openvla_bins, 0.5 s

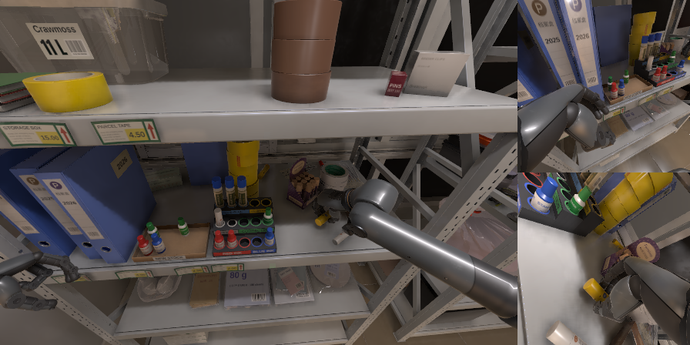R 220 143 649, 15 66 74, -64 -50 58, 20, tips 17 26 123, 25 63 125, 6 63 125, -13 40 59. L -412 240 404, 50 71 50, -2 58 -82, 35, tips 17 -21 124, 26 -72 125, 6 -73 125, -13 -40 66. Base. Camera 1536, 0 -81 -58

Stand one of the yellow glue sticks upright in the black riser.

119 118 120 117 120 142 13 128 128 128 128 128 128 128 128 128 128 129 127 128 128 128 128 128 128 93 128 128 128 128 128 128 128 128 128 128 128 128 128 128 128
